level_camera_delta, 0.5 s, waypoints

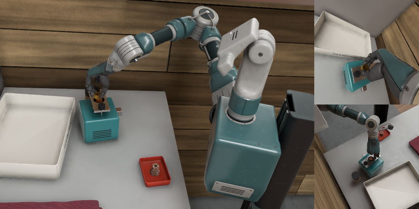R -131 746 1047, 1 100 -2, -92 2 39, 16, tips 15 32 124, 24 63 125, 7 63 125, -10 43 56, -22 42 51. Base. Camera 953, 6 59 80, 99 -11 0

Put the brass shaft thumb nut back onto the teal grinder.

R501514537500495500486t502515495i499491497m499492497r500500500l501500500 B500500500
